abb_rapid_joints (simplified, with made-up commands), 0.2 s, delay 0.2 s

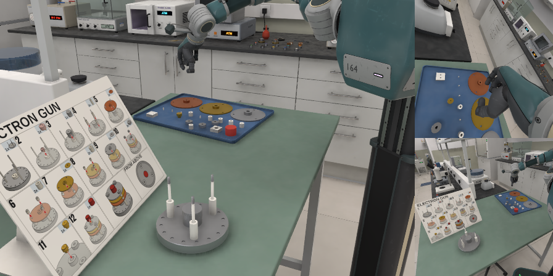R joints 57 116 -77 110 58 -72 100, 263 -638 161, 0 -1 -100, -3 -100 1, 21, tips 16 21 107, 17 72 108, 6 44 74, -10 40 66, -22 39 60. Torso joints 751. Base. Camera 805 635 523, -40 -82 -41, -90 44 -1
MoveAbsJ [57.0,116.0,-76.8,110.4,57.8,-71.6,100.2], v10, fine, tool0;
g_MoveTo 21.5;
Set_thumb [16.3,21.5,106.6];
Set_index [16.5,72.3,107.9];
Set_middle [6.0,43.7,74.0];
Set_ring [-10.0,40.3,65.9];
Set_little [-21.6,39.0,59.5];
Set_torso [750.9];
Set_base [0.0,0.0,0.0];

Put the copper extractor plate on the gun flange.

MoveAbsJ [56.1,111.9,-76.3,99.2,61.4,-78.0,107.1], v300, fine, tool0;
Set_thumb [16.0,21.4,106.6];
Set_index [16.3,72.4,107.9];
Set_middle [6.0,43.7,74.1];
Set_ring [-10.1,40.4,66.1];
Set_little [-21.4,39.0,59.6];
Set_base [0.1,0.1,0.0];
